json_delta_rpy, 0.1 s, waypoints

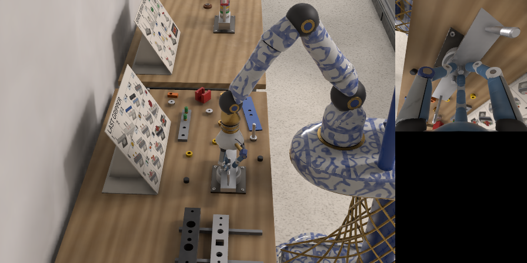R 440 113 938, 1 -1 -100, 100 0 1, 20, tips 0 -18 146, 16 9 147, -16 9 147. Base. Camera 423 1545 2142, 7 -80 -60, -100 -7 -2

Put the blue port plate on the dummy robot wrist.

{"arm": {"position": {"x": -0.4, "y": -0.6, "z": 43.9}, "rotation": {"roll": 0.4, "pitch": 0.0, "yaw": 0.2}, "grip": 0.39, "thumb": {"thumb_x": 0.0, "thumb_y": -20.0, "thumb_z": 0.0}, "index": {"index_x": 17.5, "index_y": 9.9, "index_z": 0.0}, "middle": {"middle_x": -17.5, "middle_y": 9.8, "middle_z": 0.0}}, "base": {"forward": -0.3, "left": -0.1, "turn_left": 0.0}}
